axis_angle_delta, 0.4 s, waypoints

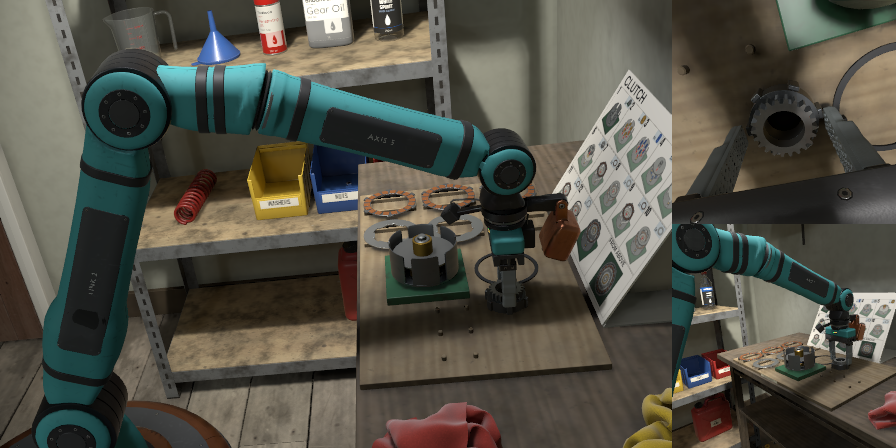R 804 -118 46, 0 0 -100, 28 96 0, 70. Camera 402 -1146 793, 12 87 -48, 97 -20 -13

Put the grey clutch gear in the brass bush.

position: 0.0 0.0 0.4; rotation: 0.07 0.14 0.99 0.8; gripper: 4.9
